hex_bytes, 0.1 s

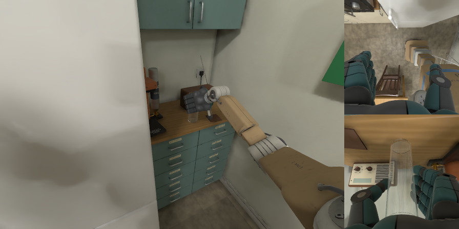R 140 423 826, -31 59 74, -93 -1 -38, 61, tips 0 -46 180, 43 41 183, 14 41 183, -14 41 183, -43 41 183. L -417 118 -1, 0 100 0, 90 0 43, 156, tips 0 97 180, 43 -93 183, 14 -93 183, -14 -93 183, -43 -93 183. Camera 577, 0 52 86, 100 0 0

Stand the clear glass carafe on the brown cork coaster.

7FC6D58088797E7855B478008008008008008008008008008008008008008008008018067FF800800800000800800800800800800800800800800800800800800800
